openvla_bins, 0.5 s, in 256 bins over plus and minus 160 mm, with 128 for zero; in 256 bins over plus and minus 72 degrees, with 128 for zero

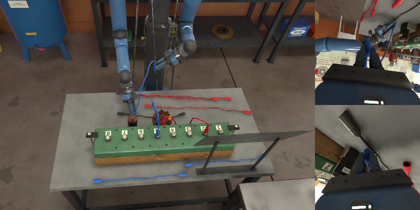R -150 45 1474, 20 96 22, 41 -28 87, 18. L -2 -231 1431, -84 47 28, 23 78 -59, 17. Base. Camera 2038, 5 -61 -79

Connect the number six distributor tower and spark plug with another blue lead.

129 117 116 128 128 128 0 128 128 128 128 128 128 1 128 128 128
